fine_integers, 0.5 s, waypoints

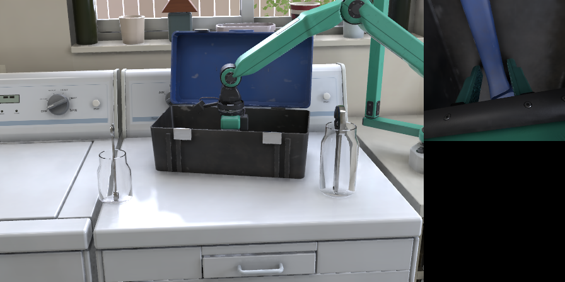R 390 -418 25, 0 0 -100, -77 -64 0, 40. Camera 1419 468 551, -69 -64 -33, -67 74 -2
38953,-41759,2462,28417,-13384,17,4027

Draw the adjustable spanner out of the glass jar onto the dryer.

38306,-38403,13959,28461,-13380,-12,5027
